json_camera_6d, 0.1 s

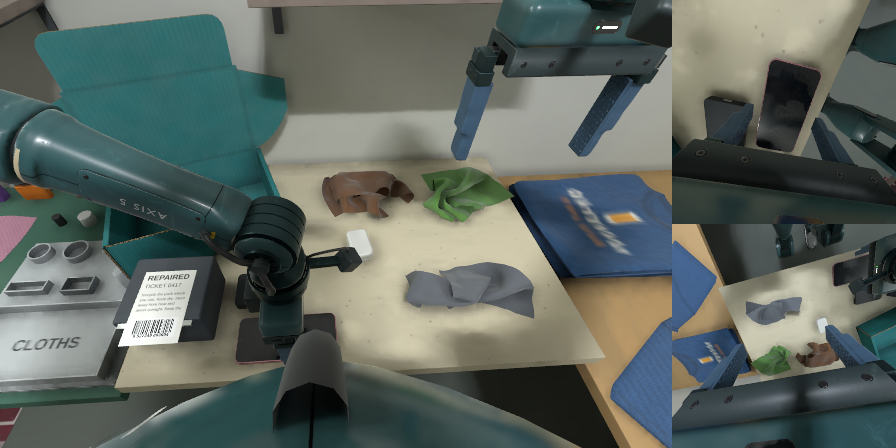R 180 -78 314, 0 67 74, -100 4 -4, 110. L -66 149 478, -1 67 75, 8 74 -66, 82. Base. Head -3 48. Camera 496, 0 -67 -74
{"right": {"position": [0.180, -0.078, 0.314], "rotation": [0.053, 0.742, -0.669, -0.999, 0.039, -0.036], "gripper": 0.110}, "left": {"position": [-0.066, 0.149, 0.478], "rotation": [0.997, -0.052, 0.059, 0.078, 0.744, -0.664], "gripper": 0.082}, "base": [0.000, 0.000, 0.000], "head": [-0.053, 0.838]}

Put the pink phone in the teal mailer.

{"right": {"position": [0.180, -0.078, 0.314], "rotation": [0.053, 0.742, -0.669, -0.999, 0.039, -0.036], "gripper": 0.110}, "left": {"position": [-0.066, 0.157, 0.486], "rotation": [0.997, -0.052, 0.059, 0.078, 0.744, -0.663], "gripper": 0.082}, "base": [0.000, 0.000, 0.000], "head": [-0.053, 0.837]}
